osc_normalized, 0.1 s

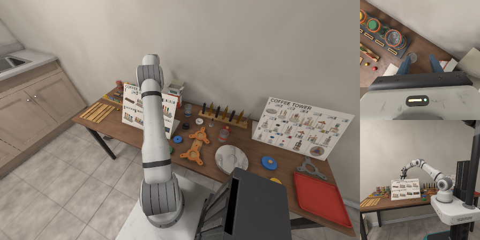R 505 -679 230, 29 -37 -88, -79 -62 0, 50. Base. Head -66 47. Camera -44 77 757, 28 -62 -73, -91 -41 0

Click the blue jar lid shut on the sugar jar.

[-0.029, 0.009, 0.071, 0.000, -0.001, -0.014, 0.09, 0.000, 0.000, 0.000, 0.000, 0.000]
